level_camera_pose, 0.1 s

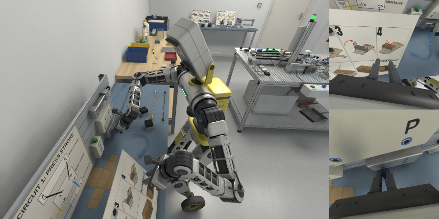R -300 770 731, -64 77 4, 7 0 100, 12. L -52 618 339, -59 79 18, 30 0 95, 24. Base. Camera 834, 2 62 78, 100 -2 0
R425693433436577504507500600012 L487654335441579518530500595024 B500500500

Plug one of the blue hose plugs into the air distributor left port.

R424693433435576504507500600000
